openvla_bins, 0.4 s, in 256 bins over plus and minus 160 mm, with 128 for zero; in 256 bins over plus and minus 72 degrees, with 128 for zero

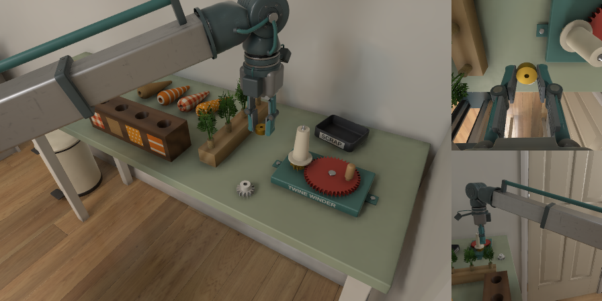R 76 -54 641, 7 77 63, 85 29 -45, 27. Base. Camera 492, -7 -77 -63

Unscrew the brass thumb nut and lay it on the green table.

124 173 168 129 147 144 57 128 128 128
